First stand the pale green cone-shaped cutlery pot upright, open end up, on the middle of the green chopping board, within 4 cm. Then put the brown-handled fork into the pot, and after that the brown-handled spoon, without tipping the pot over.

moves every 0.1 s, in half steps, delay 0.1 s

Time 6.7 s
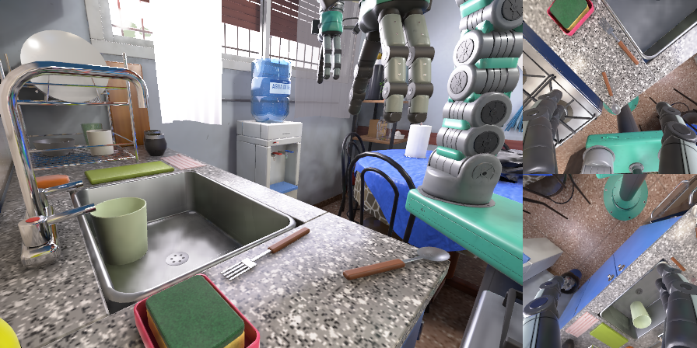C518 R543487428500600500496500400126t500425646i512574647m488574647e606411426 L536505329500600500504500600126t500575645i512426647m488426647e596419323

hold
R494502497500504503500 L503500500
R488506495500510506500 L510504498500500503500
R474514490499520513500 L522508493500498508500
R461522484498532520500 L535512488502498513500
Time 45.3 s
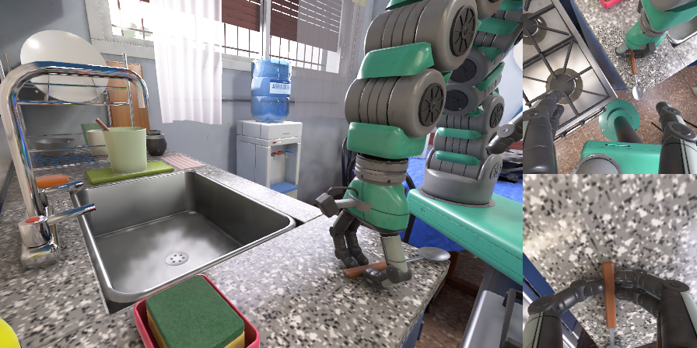C518 R539564325500600500468500595011t500485629i512513630m488513630e581455351 L581517311466594498487497599126t500575645i512426647m488426647e661422315

R490460508
R482450517499502501500
R470446527496506504500
R458446540495508506500
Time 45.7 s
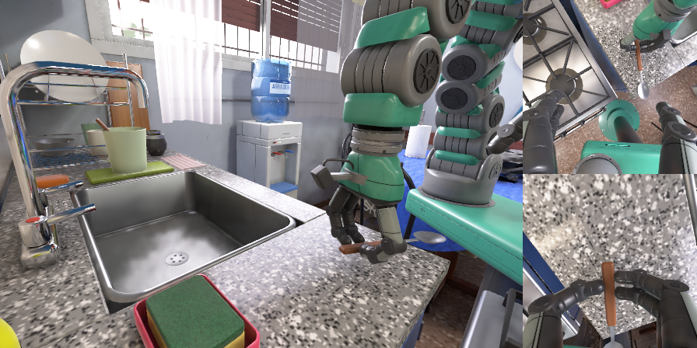C518 R536555328498600499469500595011t500485629i512513630m488513630e582450354 L581517311466594498487497599126t500575645i512426647m488426647e661422315

R445452552495510506500
R435458560493512507500
R430460566493514510500
R429460568494514513500
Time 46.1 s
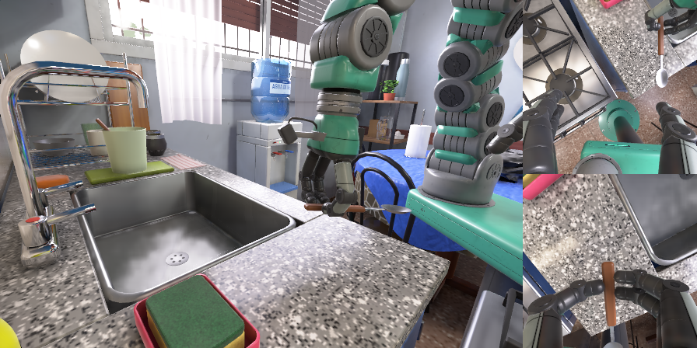C518 R523545340493600494477504597011t500485629i512513630m488513630e579443365 L581517311466594498487497599126t500575645i512426647m488426647e661422315

R429460568494514513500
R429462568495514512500
R429462568495514512500
R429462568495514514500
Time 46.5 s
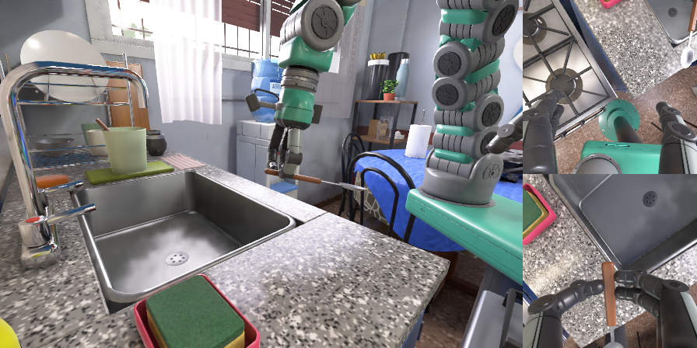C518 R508536355483598491487507599011t500485629i512513630m488513630e574439378 L581517311466594498487497599126t500575645i512426647m488426647e661422315

R430462569495514514500
R430464569496514513500
R429464568496514513500
R428462565498514514500
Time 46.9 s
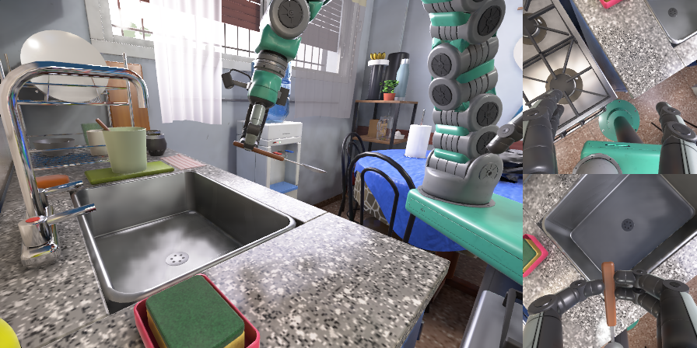C518 R492527371473596490497510599011t500485629i512513630m488513630e569436389 L581517311466594498487497599126t500575645i512426647m488426647e661422315

R428460565498514514500
R430460566497514516500t500504499m500495498
R431462567497512519500
R431462567497510521500
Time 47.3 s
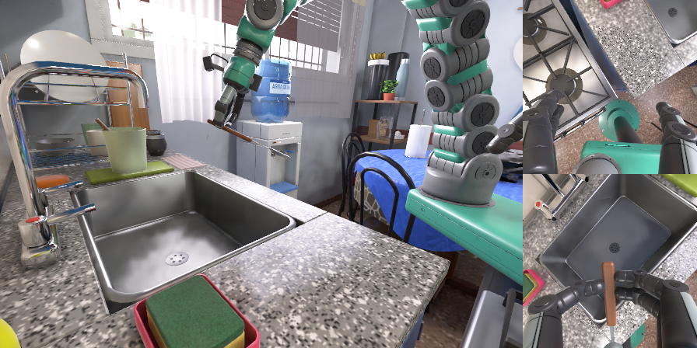C518 R476519386462592491506512599011t500485629i512513630m488513630e563436399 L581517311466594498487497599126t500575645i512426647m488426647e661422315

R430462566499510526500
R430464566499510528500
R430464566497508530500
R430464566497506533500
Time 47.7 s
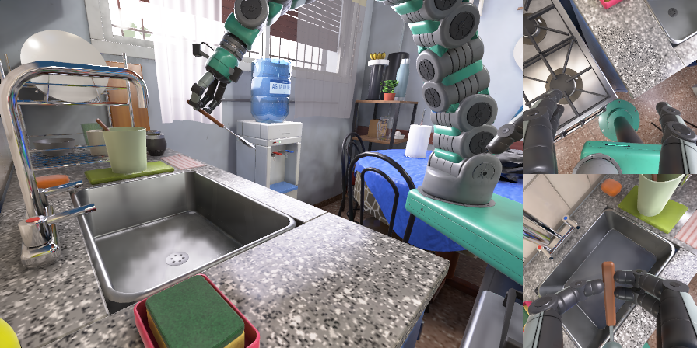C518 R461510401446584493511515598011t500485629i512513630m488512631e560436408 L581517311466594498487497599126t500575645i512426647m488426647e661422315

R431464565499508534500
R430464566500508533500
R430464566500508533500
R431466565502508534500
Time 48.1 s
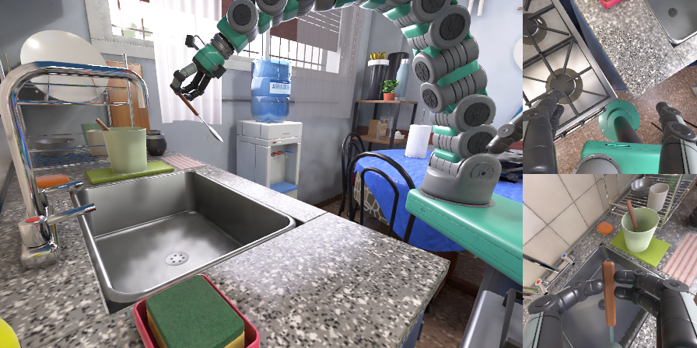C518 R445501416428569496512519598011t500485629i512513630m488512631e557437417 L581517311466594498487497599126t500575645i512426647m488426647e661422315

R431464565502508534500
R430462563502508534500
R430464563505508534500
R428466565505508534500
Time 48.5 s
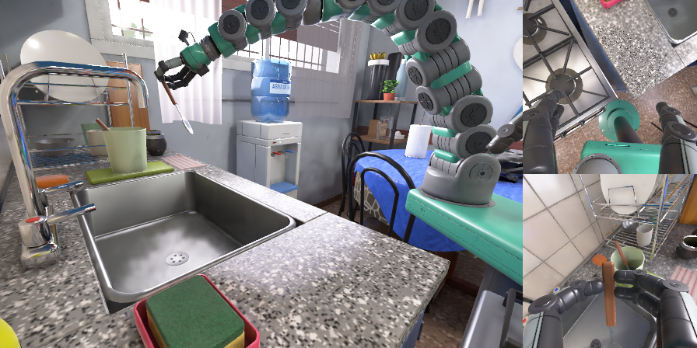C518 R429492431414550502513520597011t500485629i512513630m488512631e552442425 L581517311466594498487497599126t500575645i512426647m488426647e661422315

R430468566505508534500
R430468563505510534500
R428468556506508532500
R425478551506508529500
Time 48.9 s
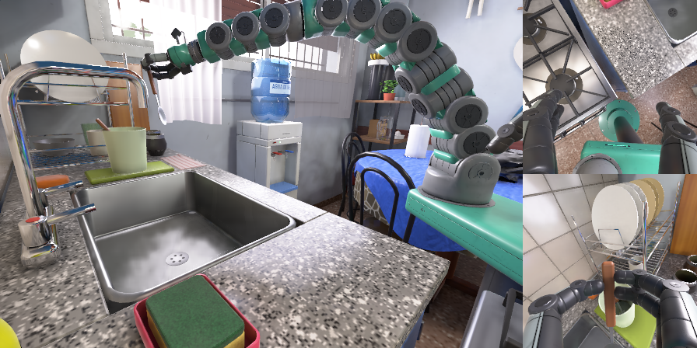C518 R414485446405530509515519597011t500485629i512513630m488512631e543450432 L581517311466594498487497599126t500575645i512426647m488426647e661422315

R424482542503506527500
R427494531503504521500
R434498516502502518500
R445508504502502513500
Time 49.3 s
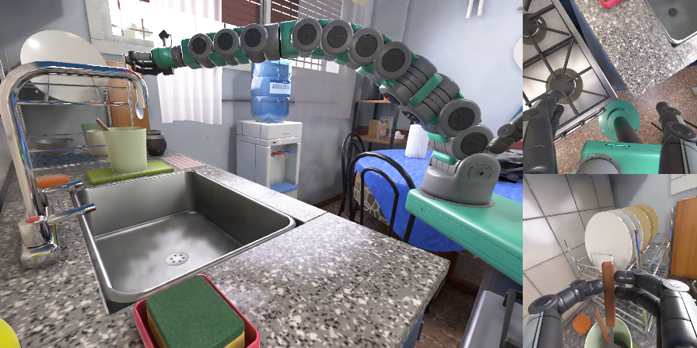C518 R398481456402515513516519597011t500485629i512513630m488512631e530464437 L581517310466594498487497599126t500575645i512426647m488426647e661422315

R462506498502500510500
R477504501
R488506495
hold
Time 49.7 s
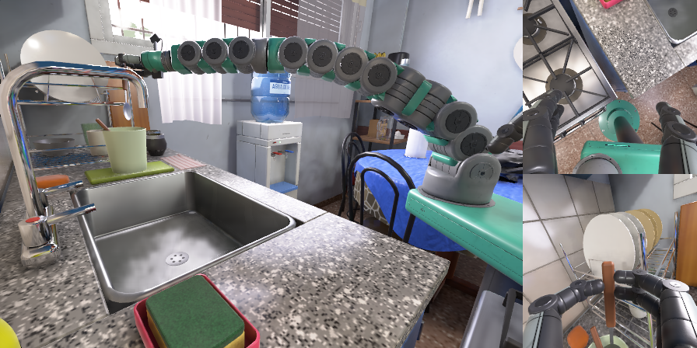C518 R391482456401509513515519597011t500484629i512513630m488512631e522474438 L581517311466594498487497599126t500575645i512426647m488426647e661422315

hold
R500500500
R500500500
R503502500500500503500
R507506501500502506500
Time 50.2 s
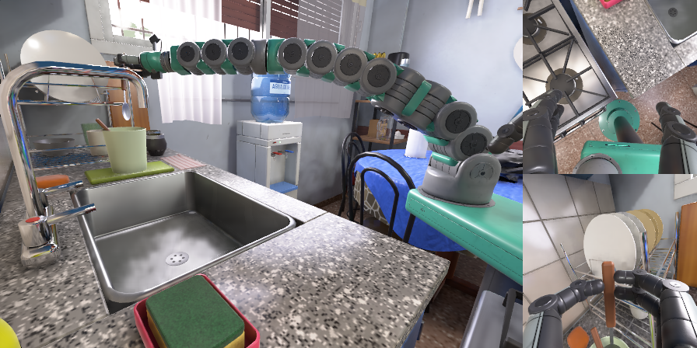C518 R391481456401508513515519597011t500484629i512513630m488512631e522475438 L580517311466594498487497599126t500575645i512426647m488426647e661422315

R511522502500502506500
R511538502502500504500
R512554505502500504500
R506568503
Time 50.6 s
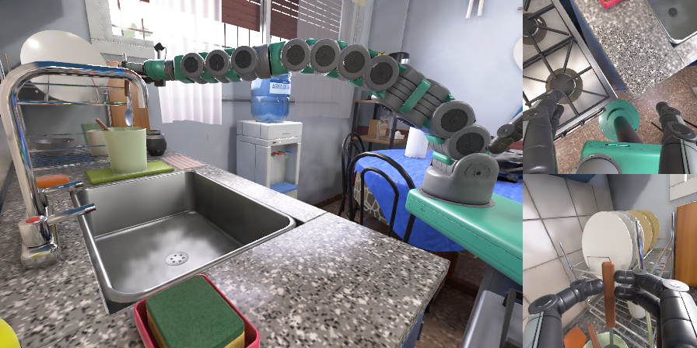C518 R393487457401504515515519597011t500484629i512513630m488512631e524475439 L581517311466594498487497599126t500575645i512426647m488426647e661422315

R501572501
R500578500
R500576500
R499570501
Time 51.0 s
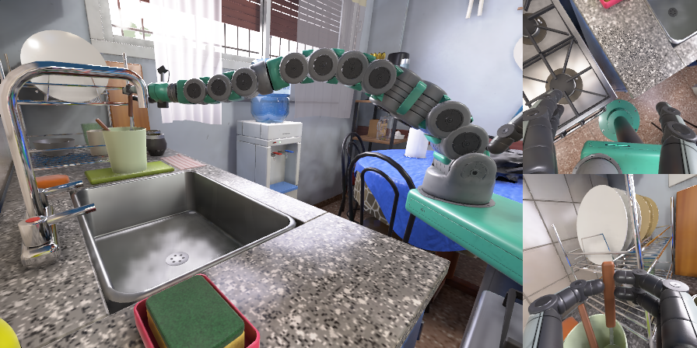C518 R394504457401503515515519597011t500484629i512513630m488512631e523482439 L580517311466594498487497599126t500575645i512426647m488426647e661422315

R499560499
R500548497
R500534500
R500522500
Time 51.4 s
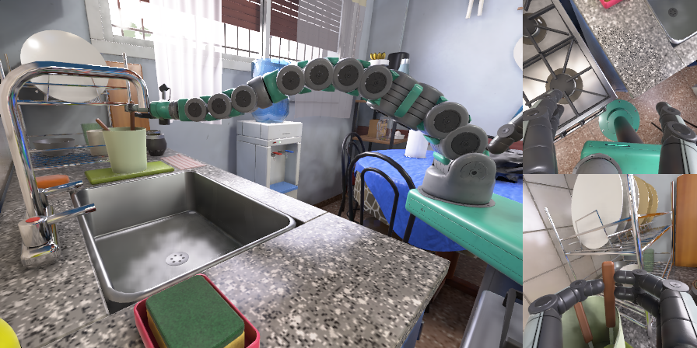C518 R393516457401503514515519597011t500484629i512513630m488512631e521490440 L581517311466594498487497599126t500575645i512426647m488426647e661422315

R500512500
R500508500
hold
hold
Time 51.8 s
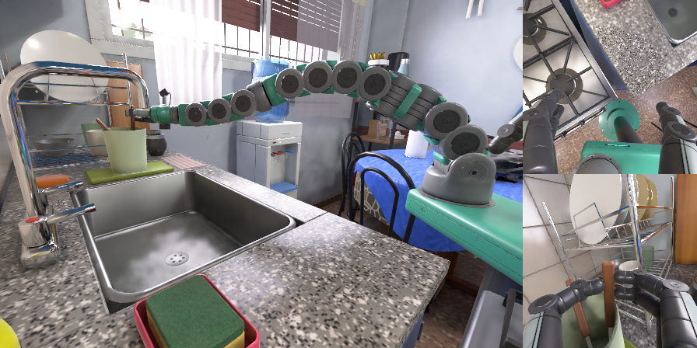C518 R393519457401504514515519597011t500484629i512513630m488512631e520492440 L581517311466594498487497599126t500575645i512426647m488426647e661422315

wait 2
Rt500502499i500498500m500498499
Rt500501500i500499500m500499500
Rt500499500i500501500m500501500
Rt500498500i500502500m500502500
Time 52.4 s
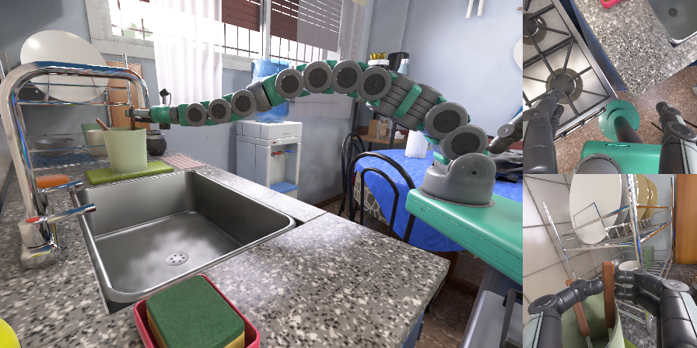C518 R393518457401504514515519597011t500484630i512513631m488512631e520492440 L581517311466594498487497599126t500575645i512426647m488426647e661422315

Rt500497499i500503499m500503499
Rt500497500i500503500m500503500
Rt500497500i500504500m500505500
Rt500499500
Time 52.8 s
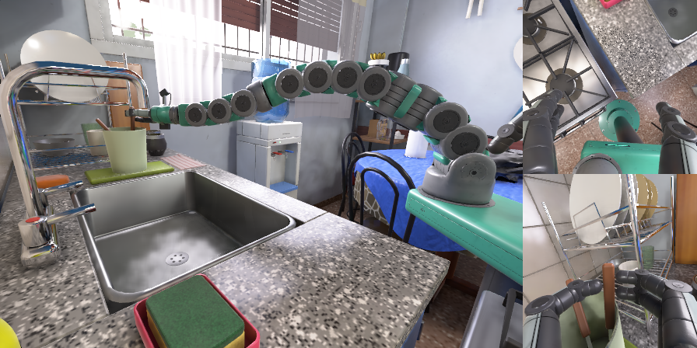C518 R393518457401503514515519597017t500481629i512516630m488515630e520492440 L581517311466594498487497599126t500575645i512426647m488426647e661422315

hold
hold
R506498500
R513498498
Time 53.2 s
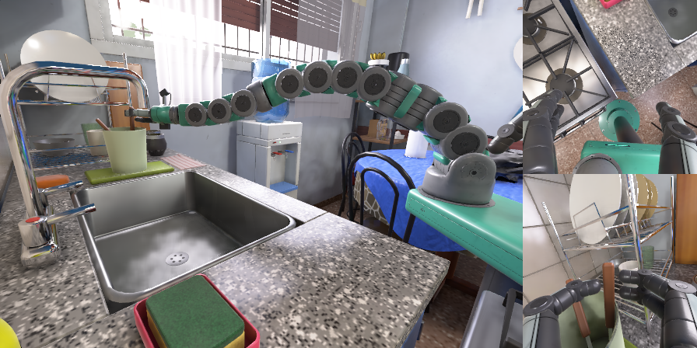C518 R393518457401503514515519597021t500480629i512518631m488519631e520492440 L581517311466594498487497599126t500575645i512426647m488426647e661422315

R524494497t500499500i500501500m500501500
R538490497
R555484493t500495500i500505500m500504500
R573482490m500504500
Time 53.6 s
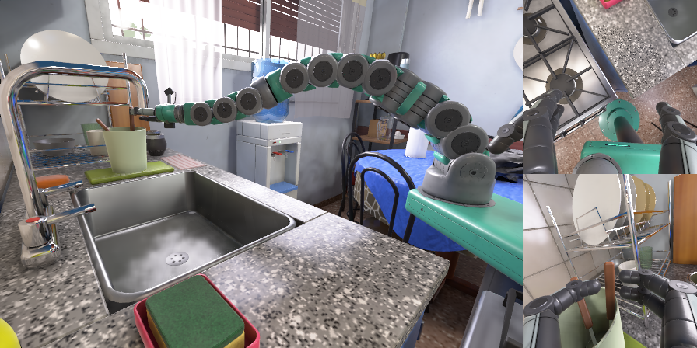C518 R399517456401503514515519597022t500480629i512519631m488519631e524487438 L581517311466594498487497599126t500575645i512426647m488426647e661422315

R583472489i500505500m500504500
R587470490t500493501i500507500m500508500
R580470491t500497501i500503500m500504500
R569472492t500492500i500508500m500508500
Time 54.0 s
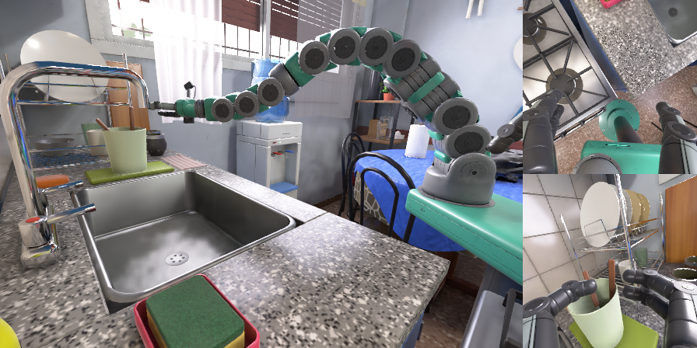C518 R417512454401503514514518597033t500475629i512525631m488524631e536474432 L580517311466594498487497599126t500575645i512426647m488426647e661422315

R551480494t500498500i500502500m500502500
R532486494t500494502i500507503m500507503
R518496498t500495504i500506504m500506504
R507496498m500505504
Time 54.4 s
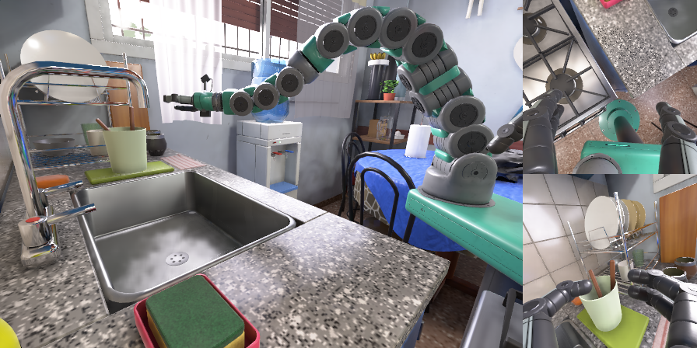C518 R429507452401503514515519597044t500469630i512530632m488530631e545465428 L581517311466594498487497599126t500575645i512426647m488426647e661422315

Ri500503502
Rt500499501m500501501
hold
hold
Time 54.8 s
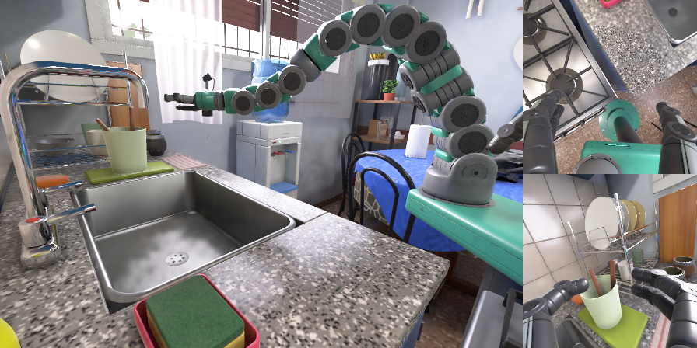C518 R429507452401503514515519597054t500464634i512535635m488535635e546465428 L581517311466594498487497599126t500575645i512426647m488426647e661422315

Rt500499500
hold
hold
hold
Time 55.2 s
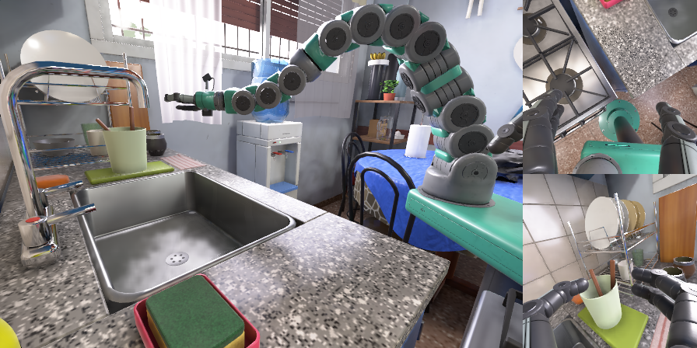C518 R429507452401504514515519597055t500463634i512536635m488536635e546465428 L581517311466594498487497599126t500575645i512426647m488426647e661422315

hold
hold
hold
hold
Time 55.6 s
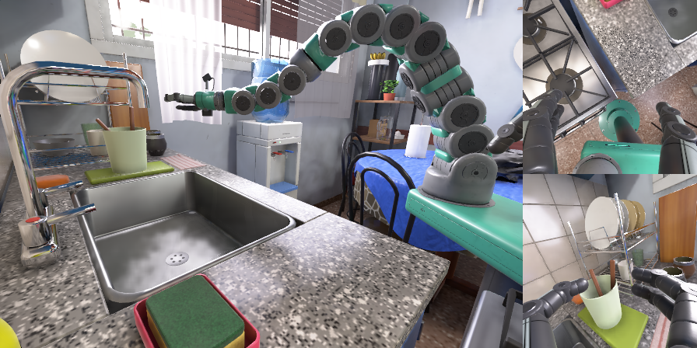C518 R429507452401504514515519597055t500463634i512536635m488536635e546465428 L581517311466594498487497599126t500575645i512426647m488426647e661422315

done
